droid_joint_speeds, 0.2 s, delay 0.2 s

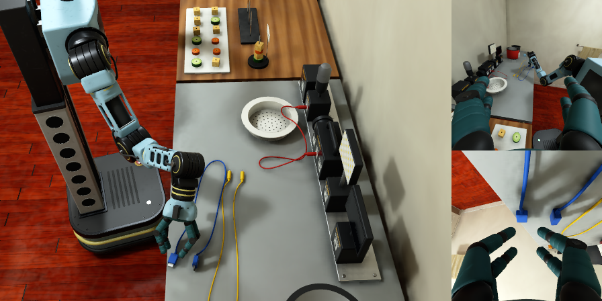R joints 13 23 61 98 -37 -94 -46, 180 -741 919, -35 -61 -71, 86 -50 1, 32, tips 19 -24 131, 19 24 131, -19 24 131, -19 -24 130. L joints 57 28 -16 99 -61 88 -117, 431 65 1239, -18 -96 -22, -98 16 11, 112, tips 19 66 131, 19 -66 131, -19 -66 131, -19 66 131. Torso joints 674. Base. Camera 149 -1308 1981, 18 61 -77, 96 -29 0

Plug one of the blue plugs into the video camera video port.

[-0.03, -0.04, 0.00, -0.05, -0.03, 0.08, 0.10, 0.71, 0.000, 0.000, 0.000, 0.000, 0.000, 0.000, 0.000, 0.000, 0.000, 0.000, 0.000, 0.000, 0.00, 0.00, 0.00, 0.00, 0.00, 0.00, 0.00, 0.00, 0.000, 0.000, 0.000, 0.000, 0.000, 0.000, 0.000, 0.000, 0.000, 0.000, 0.000, 0.000, 0.000, 0.000, 0.000, 0.00]
